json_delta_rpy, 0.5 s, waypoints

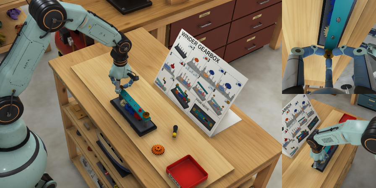R 462 -74 95, -1 1 -100, -92 39 1, 22, tips 0 -19 131, 16 9 131, -17 9 131. Base. Camera -289 -1022 1222, 49 53 -69, 75 -66 2

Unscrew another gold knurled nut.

{"arm": {"position": {"x": 0.6, "y": 0.0, "z": 0.7}, "rotation": {"roll": 0.0, "pitch": 0.0, "yaw": -28.5}, "grip": 0.21, "thumb": {"thumb_x": 0.0, "thumb_y": -4.5, "thumb_z": 0.2}, "index": {"index_x": 3.5, "index_y": 2.0, "index_z": 0.0}, "middle": {"middle_x": -3.6, "middle_y": 2.2, "middle_z": 0.3}}, "base": {"forward": -0.2, "left": 0.1, "turn_left": 0.0}}
